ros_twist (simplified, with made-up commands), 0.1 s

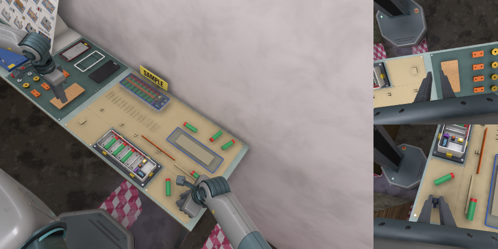R 425 -283 19, -4 32 -95, 99 12 0, 19. L 432 336 91, 0 0 -100, 1 100 0, 22. Base. Camera 174 -385 949, 47 25 -84, 60 -80 9

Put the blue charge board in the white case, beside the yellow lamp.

right_twist: {linear: {x: 0.001, y: -0.001, z: -0.003}, angular: {x: 0.00, y: 0.02, z: 0.03}}
right_gripper: {position: 0.019}
left_twist: {linear: {x: 0.000, y: 0.000, z: 0.000}, angular: {x: 0.00, y: 0.00, z: 0.00}}
left_gripper: {position: 0.022}
cmd_vel: {linear: {x: 0.000, y: 0.000}, angular: {z: 0.00}}
